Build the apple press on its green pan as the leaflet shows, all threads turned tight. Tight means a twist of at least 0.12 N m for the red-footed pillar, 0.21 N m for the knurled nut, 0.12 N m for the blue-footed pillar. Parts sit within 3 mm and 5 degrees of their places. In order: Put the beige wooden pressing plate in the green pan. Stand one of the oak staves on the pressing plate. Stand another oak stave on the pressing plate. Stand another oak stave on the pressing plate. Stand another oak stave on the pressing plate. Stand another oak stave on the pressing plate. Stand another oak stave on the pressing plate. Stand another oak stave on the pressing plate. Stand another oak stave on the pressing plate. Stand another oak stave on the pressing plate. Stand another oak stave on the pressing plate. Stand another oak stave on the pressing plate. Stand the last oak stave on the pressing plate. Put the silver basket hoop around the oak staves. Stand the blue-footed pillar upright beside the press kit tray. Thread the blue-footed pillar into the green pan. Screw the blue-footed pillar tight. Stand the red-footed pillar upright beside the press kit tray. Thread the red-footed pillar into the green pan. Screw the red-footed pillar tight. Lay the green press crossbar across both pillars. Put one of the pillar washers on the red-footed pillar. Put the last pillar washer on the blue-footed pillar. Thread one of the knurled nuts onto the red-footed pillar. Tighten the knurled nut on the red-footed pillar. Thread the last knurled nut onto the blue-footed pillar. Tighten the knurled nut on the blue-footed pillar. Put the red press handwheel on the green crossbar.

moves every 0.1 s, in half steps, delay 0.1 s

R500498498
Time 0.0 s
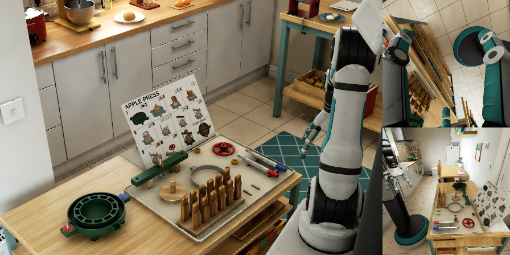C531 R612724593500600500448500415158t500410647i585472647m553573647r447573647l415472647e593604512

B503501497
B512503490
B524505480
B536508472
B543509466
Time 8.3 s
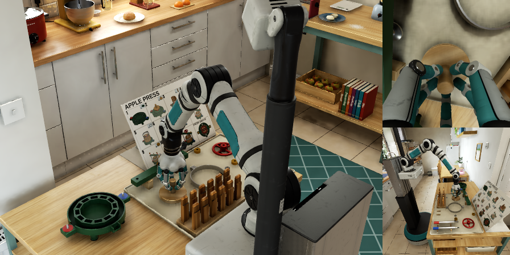C531 R484792634500600500517500402026t500478646i521493647m512516647r488516647l480494647e517655572

Rt500504500i495502500m496495499r503497499l500500499
Rt500503499i495502498m496495497r504495497l507502497
Rt500510494i485505491m490487490r511486490l518506491
Rt500515491i480507487m487482486r515481485l523508487
R500496500r514482486
R500484500l521507488
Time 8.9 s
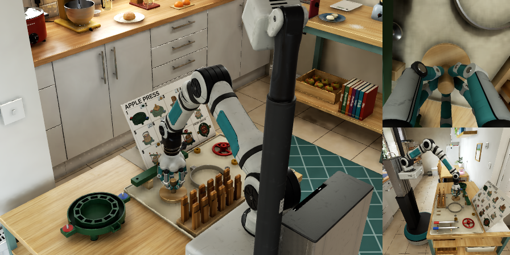C531 R484792634500600500517500401020t500480646i518494646m510514647r490513647l483494646e517655572

R500468498
R500448496m487483487
R491432493500498500500
R462430478500492500500t500515491i478507485m485481484r514480484l523507485
R431436462500486500500t500517490i475508483m484479482r516477482l526508483
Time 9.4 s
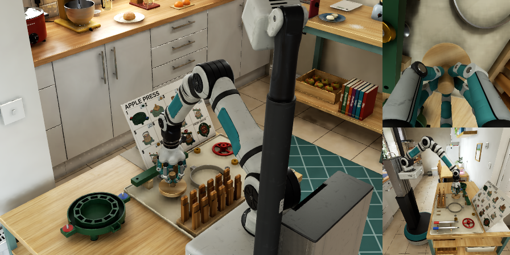C531 R483782633500600500518500402019t500481646i518494646m510514647r490513647l483495646e518648568

R406448447498482500500t500519488i473509481m482477480r517475479l528509480
R395460442498478500500
R391470442500478500500
R391476440500478500500
R389482438500478502500
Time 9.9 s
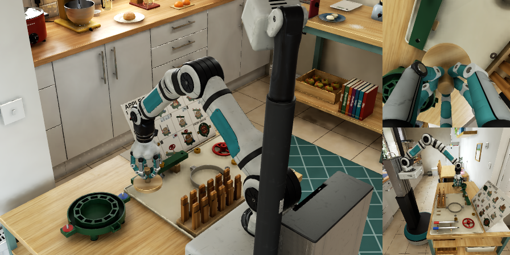C531 R458769620501600500534500406019t500481646i518494646m510513646r490513647l483495646e508643558

R389488438500478502500
R389494440500480502500
R391502440498480500500
R402514447498482500500
R422526457500486502500
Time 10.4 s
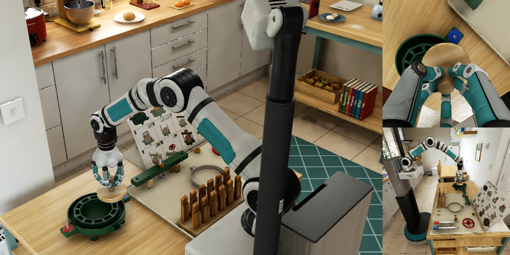C531 R427768604501600500552499415019t500481645i518494646m510513646r490513647l483495646e494650550

R456530474
R487528491500498502500
R502516500
hold
hold
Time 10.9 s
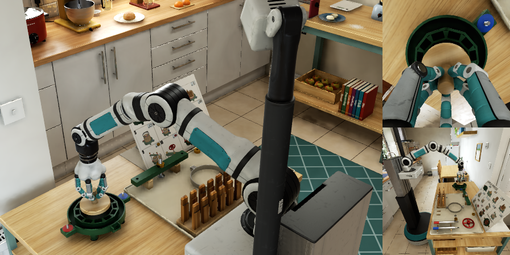C531 R416775598501600500558499418019t500481645i518494646m510513646r490513647l483495646e487659548

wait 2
R502496500
R504502500i473508481l528508481
R506510499
R506516499502500502500
R504514500
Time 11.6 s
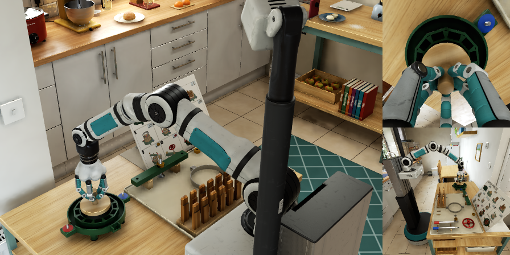C531 R416776598500600500558500418019t500481646i518494646m510513646r490513647l483495646e487659548

R504514500
R502522500
R502524500
R502520500
R504510498
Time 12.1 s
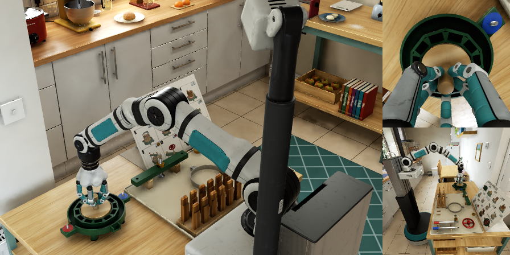C531 R416782598500600500558501418019t500481646i518494646m510513646r490513647l483495646e486662549

R504504498
hold
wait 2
Rt500515491i484505491m488485488r511485489l523506486
Rt500496502i504498502m498498499r502497498l496498502
Rt500466508i552483506m518526507r484522507l449483506
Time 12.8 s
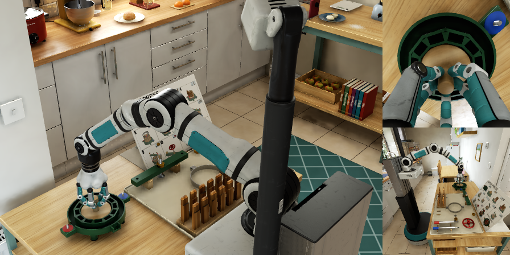C531 R416784598499600500558501418019t500481646i518494646m510513646r490513647l483495646e486663549

Rt500443505i578475495m538553503r466548504l413472490
Rt500445499i577476484m538552499r464550501l419474481
Rm524533494r476534496l453485479
Rt500482495i521493487m512517494r485521494l484495490
Rl490497492
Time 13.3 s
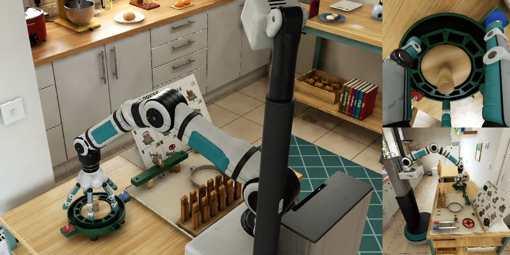C531 R416784598499600500558501418142t500419650i601467639m547565650r456561651l397466637e486663549

Rt500494498i504499496r495507497
Ri504499497
R504490500t500508499i506498494m498497500r501498499
R504476500t500512500m496494500r504495500
R520456500500518500500t500512500m495492500r505493500
